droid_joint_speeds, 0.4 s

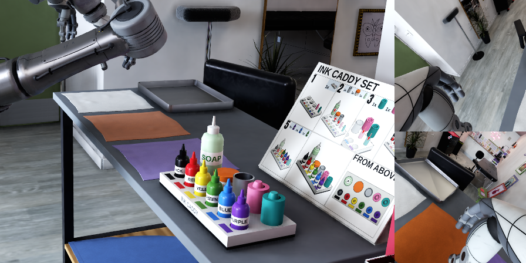R joints 106 63 -60 117 -94 100 -99, 488 -118 191, 0 -1 -100, 99 -11 1, 49, tips 13 18 134, 25 84 135, 7 84 135, -11 44 72. L joints 124 86 -100 128 86 -96 106, 555 352 192, 0 1 -100, -70 -71 -1, 49, tips 13 -18 134, 26 -83 135, 7 -84 135, -11 -44 72. Torso joints 485. Base. Camera -294 -1547 525, 58 76 -31, 81 -59 6

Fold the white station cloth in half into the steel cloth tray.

[0.01, -0.37, -0.13, -0.19, -0.19, -0.02, 0.16, 0.52, 0.000, 0.000, 0.000, 0.000, 0.000, 0.000, 0.000, 0.000, 0.000, 0.000, 0.000, 0.000, -0.17, 0.03, 0.05, 0.08, -0.21, 0.43, -0.45, 0.53, 0.000, 0.000, 0.000, 0.000, 0.000, 0.000, 0.000, 0.000, 0.000, 0.000, 0.000, 0.000, 0.000, 0.000, 0.000, 0.000]
